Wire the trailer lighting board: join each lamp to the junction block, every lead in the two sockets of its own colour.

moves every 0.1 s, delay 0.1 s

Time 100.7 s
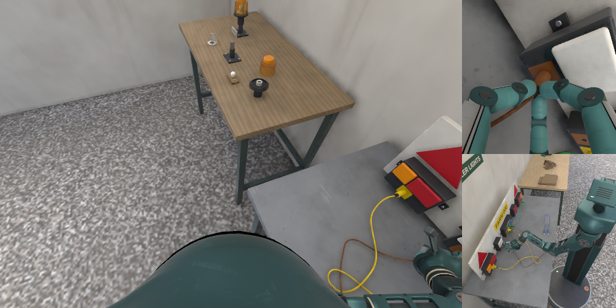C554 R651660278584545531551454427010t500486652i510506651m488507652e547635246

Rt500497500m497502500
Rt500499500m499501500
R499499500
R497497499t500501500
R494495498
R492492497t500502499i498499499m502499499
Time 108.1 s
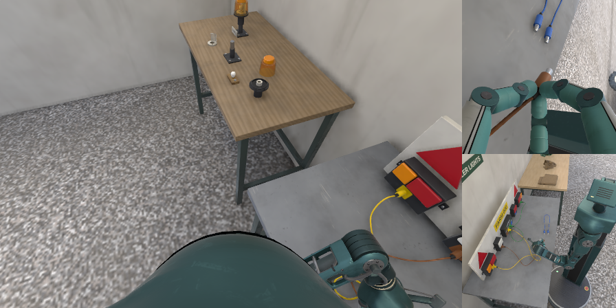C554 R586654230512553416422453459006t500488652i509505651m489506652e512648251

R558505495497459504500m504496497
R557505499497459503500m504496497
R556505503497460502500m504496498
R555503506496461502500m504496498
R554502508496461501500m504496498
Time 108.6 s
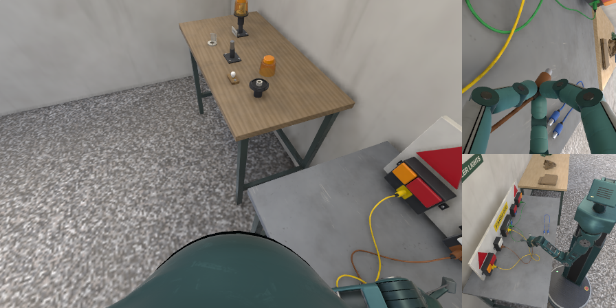C554 R618656230562551441470446422006t500488652i509505651m489506652e517647247

R553501510496460501500m504496497
R552501510496460501500m504496497
R550502509496461500500m504496497
R547503507496462499500m504496498
R540505504496468499500m504496498
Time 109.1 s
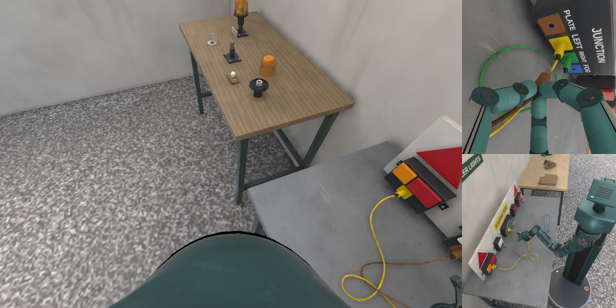C554 R645656237587549491526439425006t500488652i509505651m489506652e536640240

R533507503497476499500m504496498
R523508502499485500500m504496498
R514507502499491500500m504496498
R506505501m504496498
R502502501m504496497
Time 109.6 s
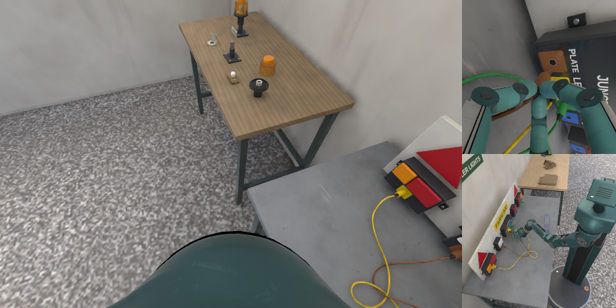C554 R659660239586548518548436440006t500488652i509505651m489506652e553628233

Rm504496497
Rm504496497
Rm504496498
R502500501501499499500m504496498
R505500502m504496498
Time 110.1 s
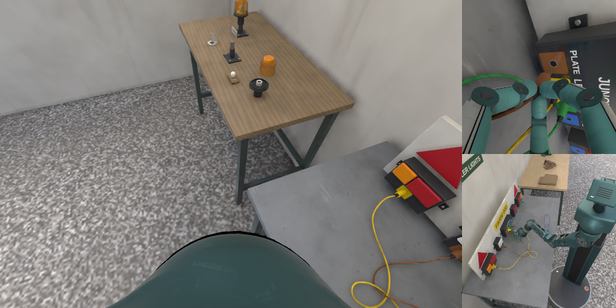C554 R659660239586548518548436440006t500488652i509505651m489506652e554628233

R505500502501499499500m504496498
R505500502501499499500m504496498
R504500502501499499500m504496497
R504499501m504496497
R503499501m504496497
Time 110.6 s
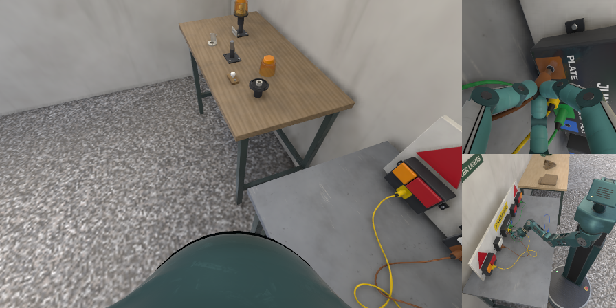C554 R662660240587546520548437439006t500488652i509505651m489506652e556626232

R503499502m504496498
R504500502m504496498
R506500502m503496498
R507500503m504496498
R508500503m504496498
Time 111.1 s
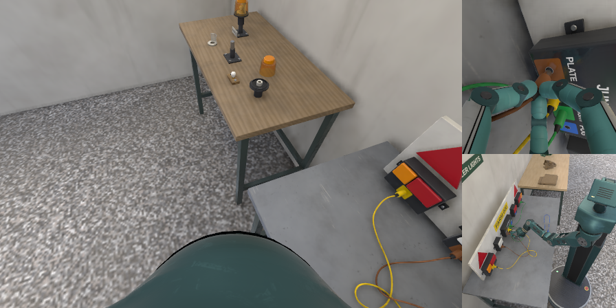C554 R663660241586546520548437439006t500488652i508505651m489506652e558625233

R508500503m504496498
Rm503496498
Rm503496498
Ri500500501m503496499
Rm504496499
R503499502m504496499
R500499501m504496499
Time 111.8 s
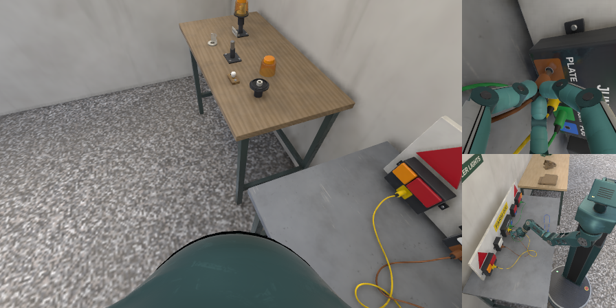C554 R664660241586546520548437439006t500488652i508505652m489506652e559624233

R497501499m504496498
R494500498m503496498
R493500498m503496498
R494499498m503496498
R497500498m503496498
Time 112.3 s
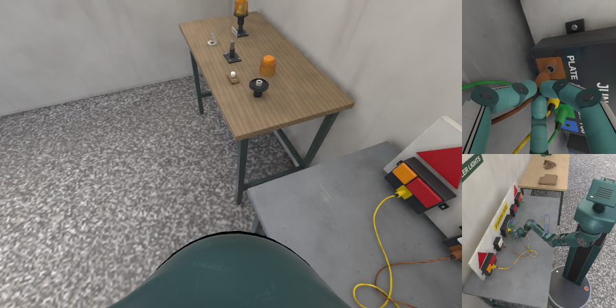C554 R661660240586546520548437439007t500488652i509505652m489506652e555627232

Rm503496498
Rm503496498
Rm503496498
Rm503496498
R501499502500500499500m503496498
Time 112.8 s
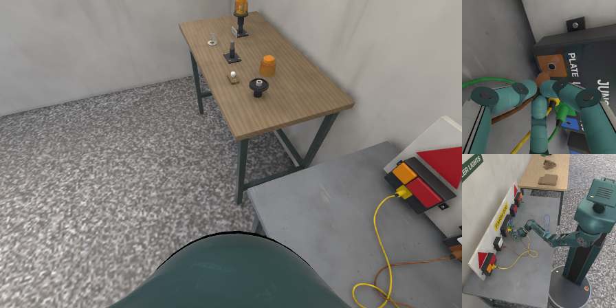C554 R660660239587546521548437439007t500488652i509505652m489506652e554627232

R502499503500500498500m503496498
R502500503500500498500m503496498
R502500502500500498500m503496498
R503500501i499499499m503496498
R503500501m503496498
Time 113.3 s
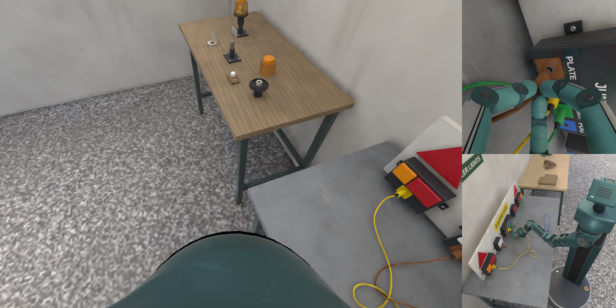C554 R661660241588543521546435439007t500488652i509505652m489506652e554627233

R504500501m503496498
R504500501m503496498
R504499502m503496498
R504499502m503496498
R505500502m503496498
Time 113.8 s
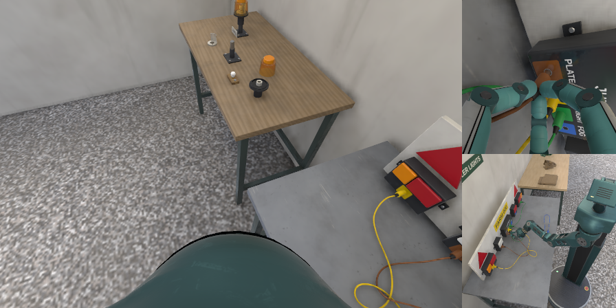C554 R663660241588543521546435439006t500488652i509505652m489506652e556626233

R505500502m503496498
Rm503496498
R503500502m503496498
Rm503496498
Rm503496498
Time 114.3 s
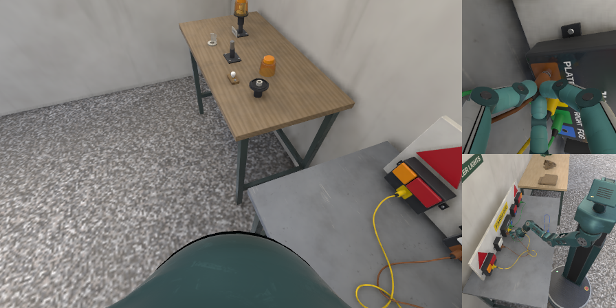C554 R664660242588543520546435439006t500488652i509505652m489506652e557625233

R502499501m503496498
R505499502m503496498
R508499503m503496498
R510499504m503496499
R512499505m503496499
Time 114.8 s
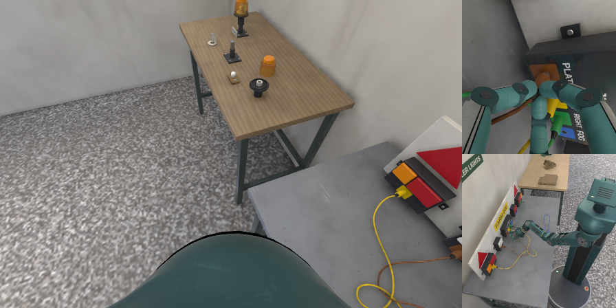C554 R666660242588544520546435439006t500488652i508505652m489506652e559624233

R514498506m503496499
R514499506m504496498
R516497507i498499499
R518497508
R519497508
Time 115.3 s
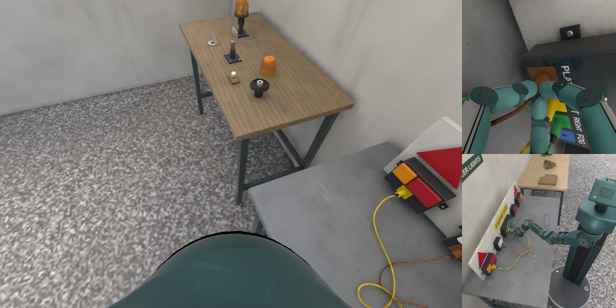C554 R669660243587545520547436439006t500488652i508505651m489507651e563621234

R518497507
R515497506
R510498505
R505499503
R500499501
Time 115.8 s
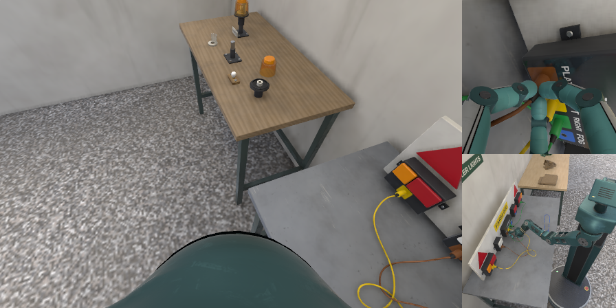C554 R668660243587544520547436439006t500488652i508505651m488507651e562621234

R497499500
R496500500
hold
R497500499
hold
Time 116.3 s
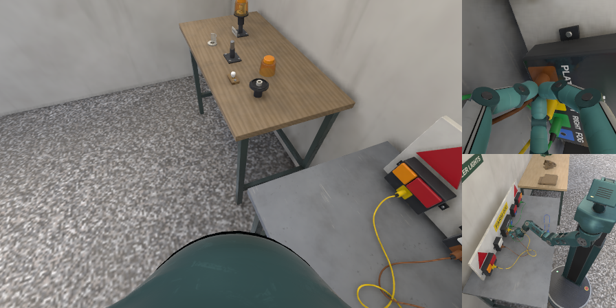C554 R666660242588543520546435439005t500490652i507504651m488507653e558624233

R499501499
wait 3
Rt500500499i501501500m502499499
Rt500496500i505503501m499501499
Rt500493501i508504502m496502500
R499500501m496502500
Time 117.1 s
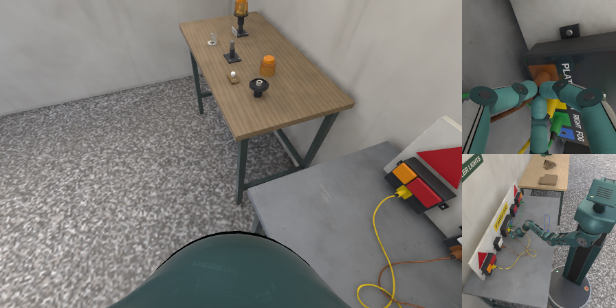C554 R665660242588543521546435439008t500487651i510505651m488507652e558624233

hold
Ri502501500
R500499500
R499498499
R496496498
R493493498
